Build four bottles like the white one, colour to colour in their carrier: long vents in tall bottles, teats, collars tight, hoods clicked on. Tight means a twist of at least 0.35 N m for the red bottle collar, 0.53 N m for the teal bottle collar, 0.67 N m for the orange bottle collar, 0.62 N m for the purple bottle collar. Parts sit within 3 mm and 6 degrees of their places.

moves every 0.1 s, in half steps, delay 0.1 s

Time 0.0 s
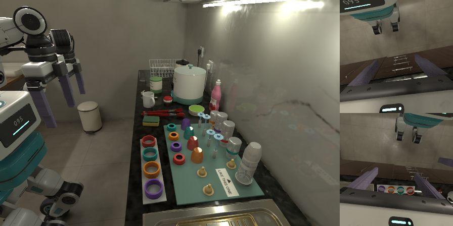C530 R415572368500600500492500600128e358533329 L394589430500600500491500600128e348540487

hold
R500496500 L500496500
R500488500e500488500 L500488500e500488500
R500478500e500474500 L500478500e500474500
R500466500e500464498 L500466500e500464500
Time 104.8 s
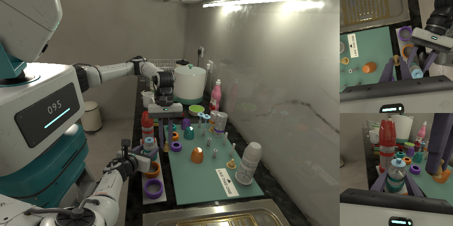C530 R482631397531537588594500467055e469566275 L495614384503595470400501495021e459558470

L422468557501536503500
L429474551501534503500
L455496532501526503500
L483518512501516503500
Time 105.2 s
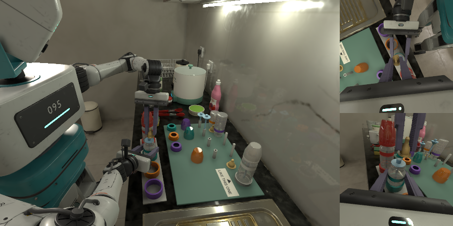C530 R482631397531537588594500466055e469566275 L481609394495596471402501518021e448557478

L497520501499508502500
L500508500
hold
L500500500502500501500
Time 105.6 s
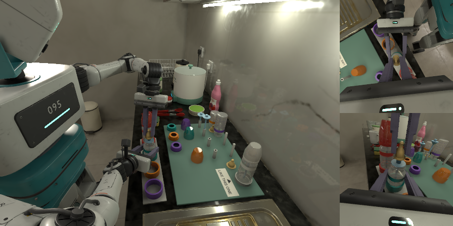C530 R482631397531537588594500466055e469566275 L481611394494595471402500522021e448558479

hold
hold
L500508500
L501516498
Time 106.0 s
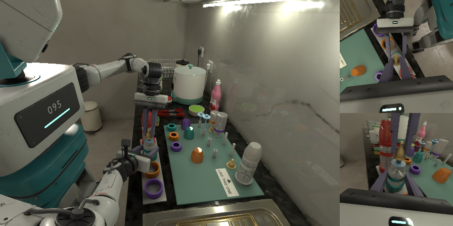C530 R482631397531537588594500466055e469566275 L481612394493596472402500522021e448558478

L501520498
L501518498500500500517
L500512500
L500504500
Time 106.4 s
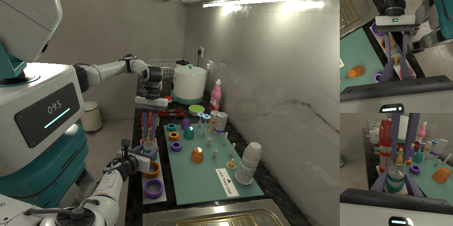C530 R482631397531537588594500466055e469566275 L481616394493596472402500522021e448559478

hold
hold
hold
L500498500
L500484500
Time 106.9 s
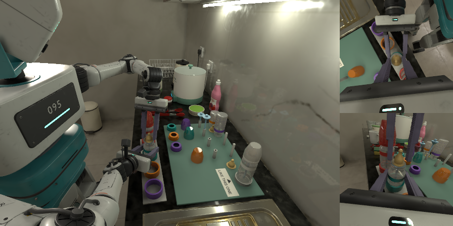C530 R482631397531537588594500466055e469566275 L481616394493596472402500522038e448559478

L500466500
L502440501502494501500e507476494
L502418501504486502500e510464493
L502404501504478500500
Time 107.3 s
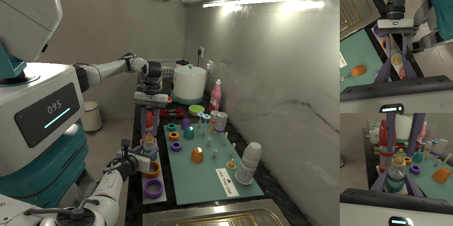C530 R482631397531537588594500467055e469566275 L481606394494596472402499519038e450554477

L504402506507472499504
L512416523508468501500
L520436539508466501517
L529470563508466501500
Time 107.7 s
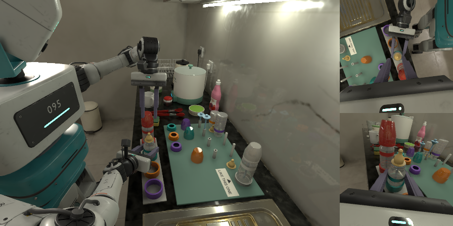C530 R482631397531537588594500466055e469566275 L483586397500597477400499497038e451548476

L537502583508468501529
L542522591507470503500
L543530594507470503503
L541534593508470501500
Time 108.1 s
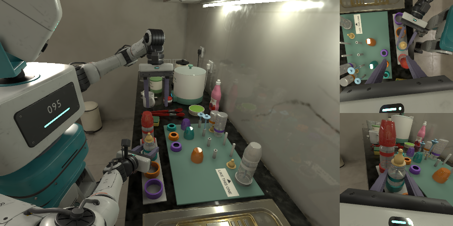C530 R482631397531537588594500466055e469566275 L491587415503598482404498473070e444551481

L540536592508468501500
L539546588510466502500
L537556583509466504500
L532566571507466503500
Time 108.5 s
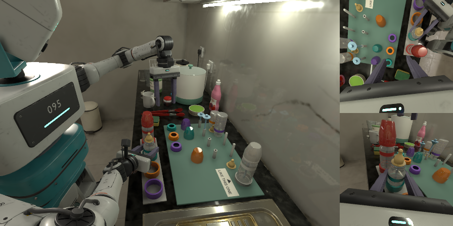C530 R482631397531537588594500466055e469566275 L500596435504599489414498450070e439554483

L525576562507466503500
L521586547509466504500e490510502
L517594536509466504500e499510502
L509596524507468503500e503512499
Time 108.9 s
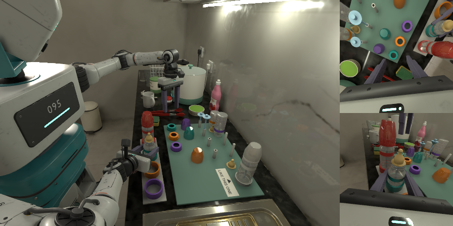C530 R482631397531537588594500466055e469566275 L506613448502600495430498429070e437557484

L503592512505470502500
L502570505504478502500
L502546501502488501500
L500522500502494501500
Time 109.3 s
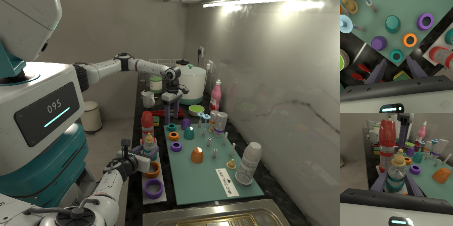C530 R482631397531537588594500466055e469566275 L506631450500600499445500416070e439559483

hold
hold
hold
hold
L503508499
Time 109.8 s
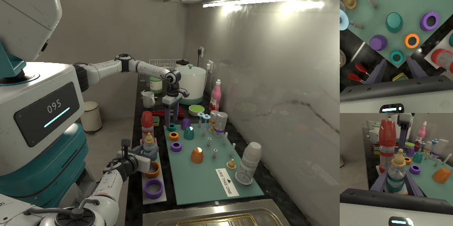C530 R482631397531537588594500466055e469566275 L506633450500600500446500416070e439559483

L503518497
L502528496
L501536498
L500532500
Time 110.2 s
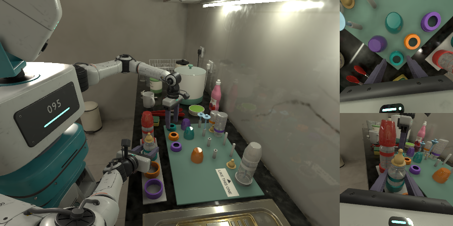C530 R482631397531537588594500466055e469566275 L507637450500600500446500416070e440561483

L500524500
hold
hold
L500500500500500500476
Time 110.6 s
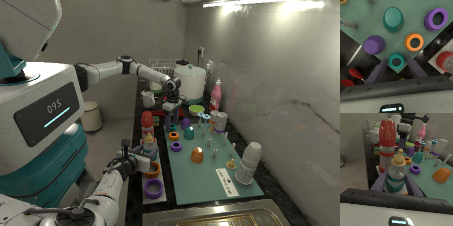C530 R482631397531537588594500466055e469566275 L507642450500600500446500416070e440561482

L500500500
hold
hold
hold
hold
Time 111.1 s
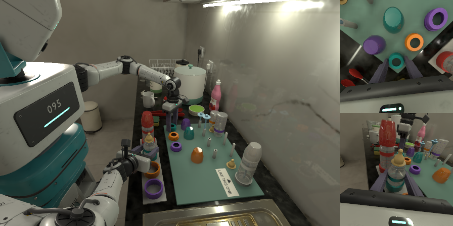C530 R482631397531537588594500466055e469566275 L507642450500600500446500416055e440561482

L500498500
L500484500500498500500
L500466500500492500500
L500438500500480500500
L500416500500470500500
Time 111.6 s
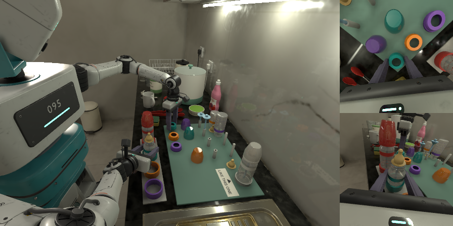C530 R482631397531537588594500466055e469566275 L507636450500600500450500413055e440560483

L498408495500466500500
L493410486500464500500
L486418472500464500500
L480428456499464502500e512480492
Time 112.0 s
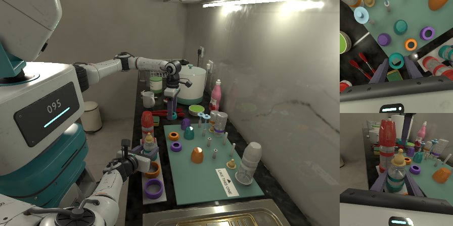C530 R482631397531537588594500466055e469566275 L506616447501600500475500403055e439557483

L474438440499462502500e520480489
L468444429499462502500e523484488
L465450423499464502500e526482486
L464452420499464502500
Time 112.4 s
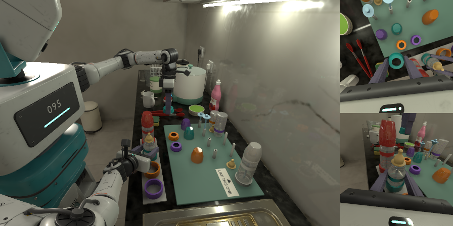C530 R482631397531537588594500466055e469567275 L499603434501600500503500400055e444552480

L464452420499464502500
L464450420499462502500
L464450420499462502500
L465452421500462500500
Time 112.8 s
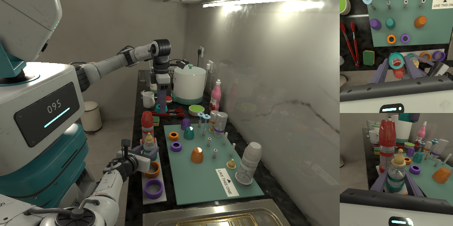C530 R482631397531537588594500466055e469567275 L491592416500600500530500405055e453547474

L466458423500464500500e539462463
L467468428497464501500e527450464
L472490439497462501500e519462471
L480516456499462502500e516482479
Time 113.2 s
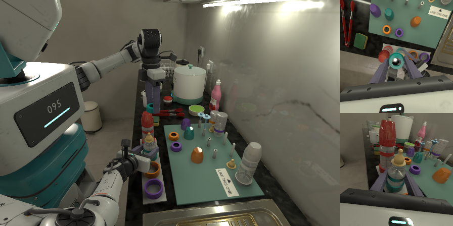C530 R482631397531537588594500467055e469567275 L484583400501600501555500417055e460538466

L488550473499462502500
L494574484498464499500
L498586495498466499500
L500588500500468500500
